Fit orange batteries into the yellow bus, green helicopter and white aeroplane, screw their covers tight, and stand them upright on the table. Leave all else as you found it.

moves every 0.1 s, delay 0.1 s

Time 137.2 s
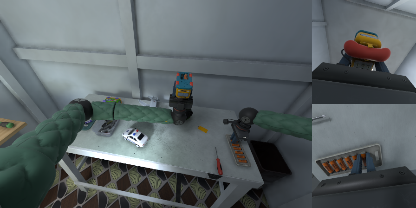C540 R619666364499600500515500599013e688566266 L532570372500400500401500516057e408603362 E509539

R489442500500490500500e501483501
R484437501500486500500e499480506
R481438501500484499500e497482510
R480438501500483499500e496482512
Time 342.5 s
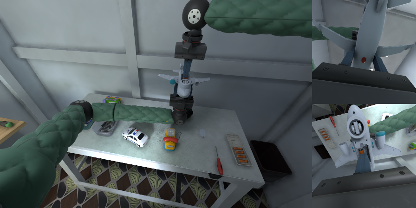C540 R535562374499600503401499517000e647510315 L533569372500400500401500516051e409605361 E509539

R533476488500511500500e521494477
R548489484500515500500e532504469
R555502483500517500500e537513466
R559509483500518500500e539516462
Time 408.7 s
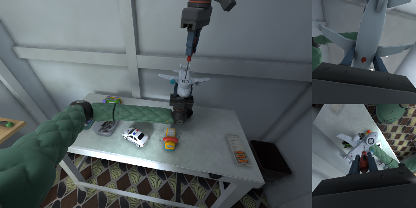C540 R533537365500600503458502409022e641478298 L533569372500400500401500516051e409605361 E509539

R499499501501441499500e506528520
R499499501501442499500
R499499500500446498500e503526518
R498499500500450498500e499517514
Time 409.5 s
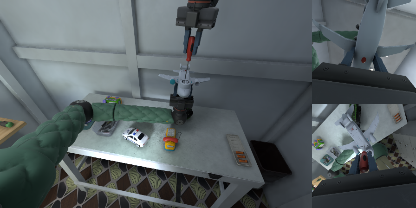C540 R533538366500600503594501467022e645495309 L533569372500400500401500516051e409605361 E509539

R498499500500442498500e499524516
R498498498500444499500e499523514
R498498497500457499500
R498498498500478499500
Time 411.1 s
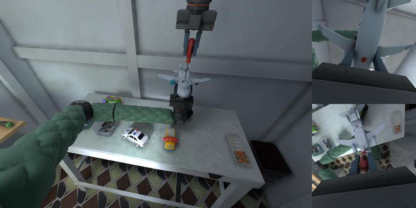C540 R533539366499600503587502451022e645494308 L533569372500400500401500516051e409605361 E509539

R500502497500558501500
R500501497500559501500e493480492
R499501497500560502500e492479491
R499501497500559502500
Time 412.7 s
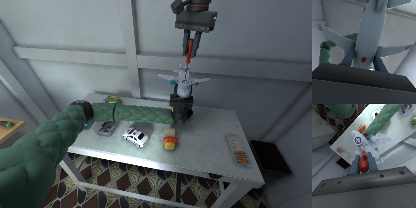C540 R532539365500600503436498576022e620448280 L533569372500400500401500516051e409605361 E509539

R498498499500540501500
R499493498e497501506
R501494498500489500500e519520520
R503497499500469499500
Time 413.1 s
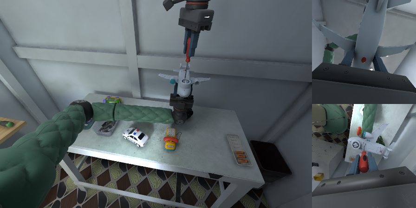C540 R532538365500600503458497591022e619446279 L533569372499400500401501516051e410605362 E509539

R503499499500458499500
R501498497500451499500e524530525
R500498496500444498500e523531525
R500498497500441498500e521533526
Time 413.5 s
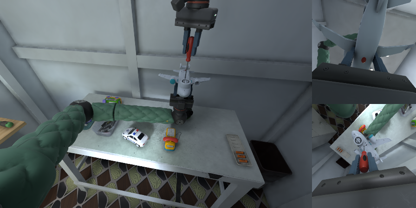C540 R532538365500600503409499541022e630458286 L533569372500400500401500516051e409605361 E509539

R501499498500441498500e519534526
R501499499500442498500e517533525
R501499500500442498500e514532524
R501499500500441498500e512532523
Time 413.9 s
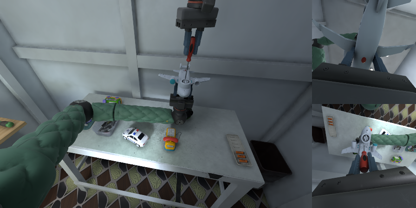C540 R533538365500600503411501455022e638471294 L533569372500400500401500516051e409605361 E509539

R501498500500442498500e511531521
R500498500500441498500e509530521
R499499500500441498500e507529521
R499499500500441498500e506529521
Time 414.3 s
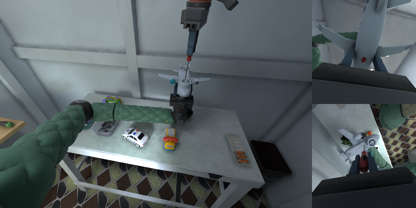C540 R533537365500600503477503403022e642482301 L533569372500400500401500516051e409605361 E509539

R499499500500443498500e504528520
R499499500500447498500e502524517
R499499500500450499500e500516512
R498498500500447499500e500516512
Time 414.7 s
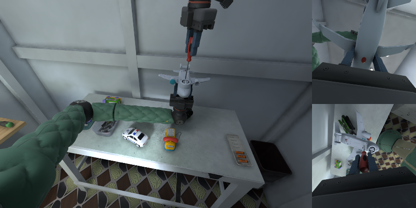C540 R533538366500600503555503416022e644490305 L533569372500400500401500516051e409605361 E509539

R497498499500445498500
R497499499500442498500e499525518
R498499500500442498500
R497498499501441498500e500525515
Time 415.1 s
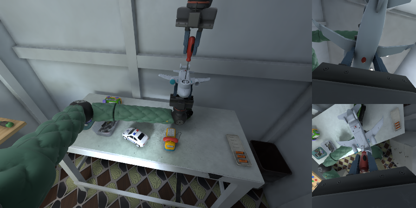C540 R533538366500600503599500486022e645499311 L533569372500400500401500516051e409605361 E509539

R497499499501443498500e498522514
R498499498500456499500
R498498498500476499500
R499499499500490500500
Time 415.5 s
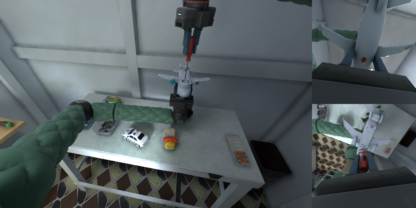C540 R532538366500600503588499547022e645505314 L533569372500400500401500516051e409605361 E509539

hold
hold
R499498498
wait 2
R499503499500502500500
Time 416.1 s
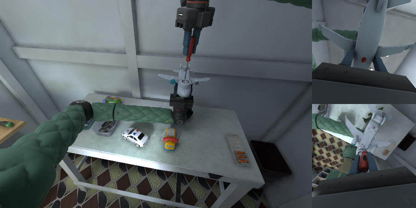C540 R532538366499600503587499549022e645505315 L533569372500400500401500516051e409605361 E509539

R500507500499509500500
R500505500499528500500e499495499
R501502499500547501500e498486494
R501500498500556501500
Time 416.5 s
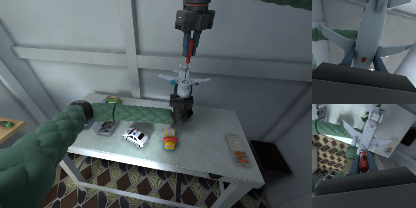C540 R532540366500600502597500522022e645502312 L533570372500400500401500516051e409605361 E509539

R501501497500557501500e498485493
R501501498500558501500
R501501498500558501500e495482492
R500502498500560501500
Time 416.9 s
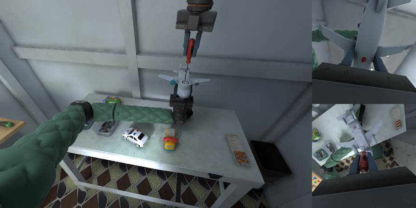C540 R533540366499600503581502441022e645494307 L533570372500400500401500516051e409605361 E509539

R500501497500559501500e493480492
R500501497499559501500e492479491
R499501496499560501500
R498502496500560501500e490480492
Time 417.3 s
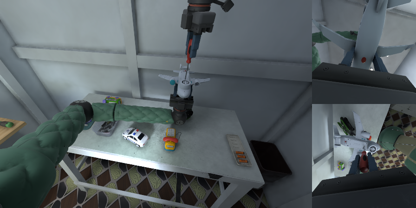C540 R533539366499600503507503400022e643483301 L533569372500400500401500516051e409605361 E509539

R498501497500560501500e488477491
R498501497499559502500e487477491
R498501497500559502500
R497501497500559501500e484477491
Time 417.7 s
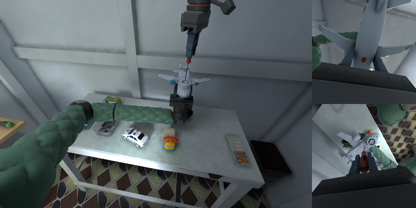C540 R533539365500600503427501431022e639472295 L533570372500400500401500516051e409605361 E509539

R497502498500559501500e480475490
R497501498500559502500e479475490
R497501499500561502500e477474489
R497501499500560502500e474474490
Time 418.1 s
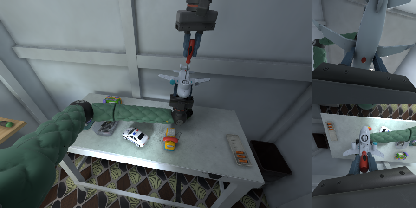C540 R532539365500600503401499511022e631459287 L533570372500400500401500516051e409605361 E509539

R497501499500560501500e470474489
R498501500500560502500e468473488
R498501500500557502500
R499497499500538501500
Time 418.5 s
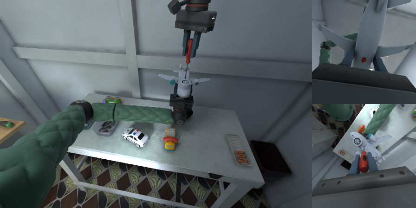C540 R532539365500600502445498583022e619447279 L533569372500400500401500516051e409605361 E509539

R499493499500514500500e498503507
R501494499500488500500e518521520
R502497499500469499500
R502499498500458499500
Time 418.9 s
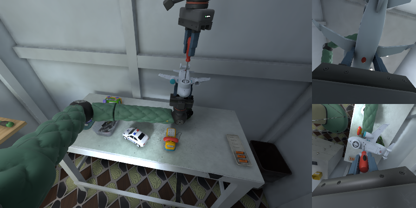C540 R532538366500600503452498588022e624451282 L533569372500400500401500516051e410605362 E509539

R501498497500450499500e522531524
R501498496500445499500
R500498496500442498500e519532525
R501499498500441498500e516531525
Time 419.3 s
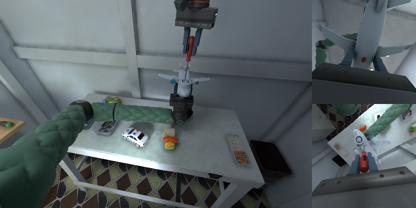C540 R532537365500600503405499531022e634463289 L533569372500400500401500516051e409605361 E509539

R501499499500441498500
R501499500500441499500e514533524
R501499500500442499500
R501498500500442498500e508529521
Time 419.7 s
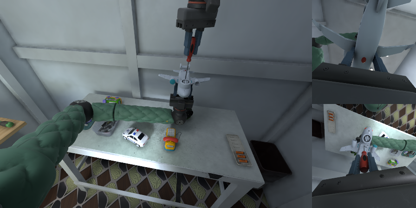C540 R533538365499600502416501446022e641476297 L533569372500400500401500516051e409605361 E509539

R500499500500441498500
R499498500500442498500e505528520
R499499500500441498500e504527519
R499499500501442498500e503525517
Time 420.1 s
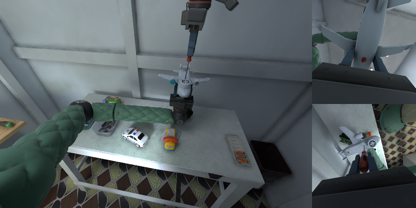C540 R533538365500600502487502401022e644486303 L533569372500400500401500516051e409605361 E509539

R499499500500445499500e501518513
R498498501500449499500e499515512
R497498500500449499500
R497499500500445498500e500525517
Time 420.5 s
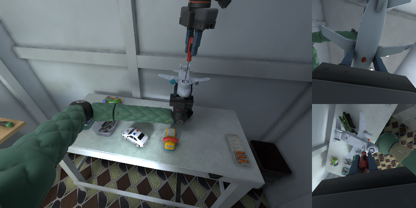C540 R533538366500600503563502422022e645493308 L533569372500400500401500516051e409605361 E509539

R498499500500442498500e500524516
R497499499500441498500e499524516
R497498499500442499500e499525516
R497498499500443499500
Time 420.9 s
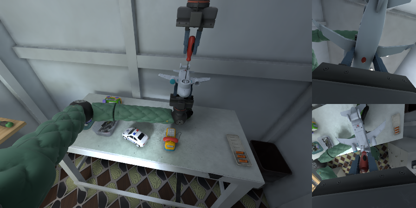C540 R532538366500600502600500498022e645502313 L533569372500400500401500516051e409605361 E509539

R498498498500457499500e498519512
R499499498501476499500
R499498498501490500500
R499499498500497500500
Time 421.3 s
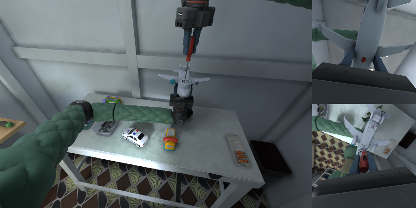C540 R532538366500600503587499549022e645506315 L533569371500400500401500516051e409605361 E509539

hold
hold
R499503499500503500500
R499507499500510501500
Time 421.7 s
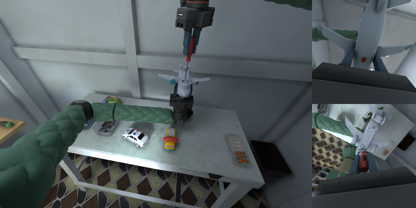C540 R532538366500600503587499549022e645507315 L533569372500400500401500516051e409605361 E509539

R500505499500528501500e500498499
R501501499500546501500e499489495
R501500498500554501500e499485493
R501500498500556501500
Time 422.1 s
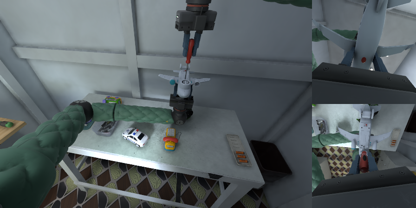C540 R532540366499600502600501492022e645502312 L533569371500400500401500516051e409605361 E509539

R501500498500557501500e498485493
R501501498500558501500e497482491
R500500498500558501500
R500500497500557501500e495482492
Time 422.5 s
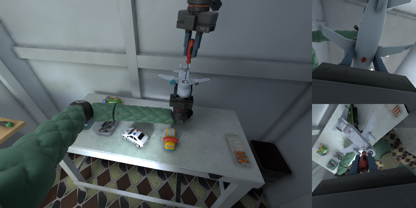C540 R533540366499600503559503419022e645493307 L533569372500400500401500516051e409605361 E509539

R500500497500557501500
R499500496500558501500e493480491
R499501497499557501500e491479491
R498500497499558501500
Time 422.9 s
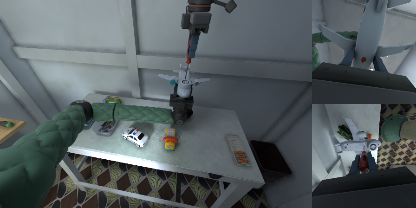C540 R533540365499600503478502402022e643483301 L533569372500400500401500516051e409605361 E509539

R498500497500559501500e489479492
R498501497500559501500e487476490
R498500497500559502500e485476490
R497500497499559502500e483477491
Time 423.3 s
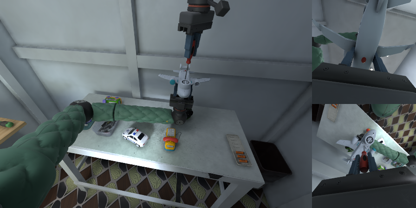C540 R533540365499600503411501455022e638471294 L533569372500400500401500516051e409605361 E509539

R497500498499559501500
R497500499499559501500e478475491
R497501499500559502500
R497500499500559502500e474473489
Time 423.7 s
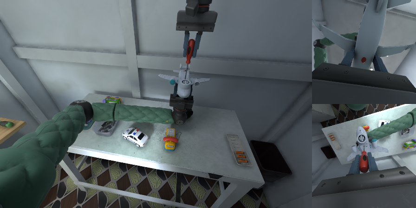C540 R532540365499600503409498541022e631459287 L533569372500400500401500516051e409605361 E509539

R497500499499558501500e470473489
R498500500499558501500e468474489
R498497500500541501500
R499492499e496500505
